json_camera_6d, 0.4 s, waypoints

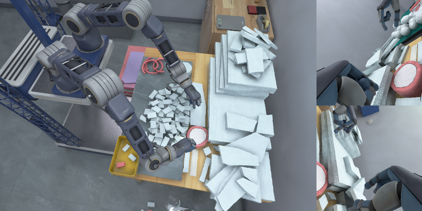R 148 187 801, 62 33 71, 65 -73 -22, 16, tips 13 19 105, 13 59 106, 5 37 63, -9 33 55. L 191 8 937, 27 76 58, -49 -41 77, 0, tips 18 -37 68, 15 -38 104, 5 -37 62, -8 -34 55. Camera 972, -2 -49 -87
{"right": {"position": [0.148, 0.187, 0.801], "rotation": [-0.444, -0.597, 0.668, 0.646, -0.730, -0.223], "gripper": 0.016, "thumb": [0.013, 0.019, 0.105], "index": [0.013, 0.059, 0.106], "middle": [0.005, 0.037, 0.063], "ring": [-0.009, 0.033, 0.055]}, "left": {"position": [0.191, 0.008, 0.937], "rotation": [-0.830, 0.494, -0.259, -0.486, -0.414, 0.769], "gripper": 0.000, "thumb": [0.018, -0.037, 0.068], "index": [0.015, -0.038, 0.104], "middle": [0.005, -0.037, 0.062], "ring": [-0.008, -0.034, 0.055]}}

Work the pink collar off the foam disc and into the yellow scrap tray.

{"right": {"position": [0.166, 0.194, 0.865], "rotation": [-0.676, -0.310, 0.668, 0.462, -0.885, 0.057], "gripper": 0.016, "thumb": [0.013, 0.019, 0.105], "index": [0.013, 0.059, 0.106], "middle": [0.005, 0.037, 0.063], "ring": [-0.009, 0.033, 0.055]}, "left": {"position": [0.200, 0.062, 0.943], "rotation": [-0.855, 0.517, -0.047, -0.361, -0.527, 0.769], "gripper": 0.000, "thumb": [0.018, -0.037, 0.068], "index": [0.015, -0.040, 0.104], "middle": [0.005, -0.037, 0.062], "ring": [-0.009, -0.034, 0.055]}}
